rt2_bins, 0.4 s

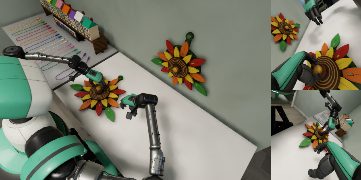R 429 -127 127, 0 1 -100, -7 100 1, 62, tips 15 8 124, 24 85 125, 6 85 126, -10 40 66, -21 39 60. L 422 161 81, 1 1 -100, -58 81 0, 26, tips 15 -26 124, 24 -67 125, 6 -67 125, -10 -43 56, -22 -42 51. Base. Camera 163 -450 855, 43 44 -79, 71 -70 0

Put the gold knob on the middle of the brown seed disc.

0 128 128 128 128 128 128 91 128 128 128 128 128 128 128 128 128 128 128 128 128 128 128 128 128 121 128 128 128 226 128 128 128 128 128 128 128 128 128 128 128 128 128 128 128 128 128 128
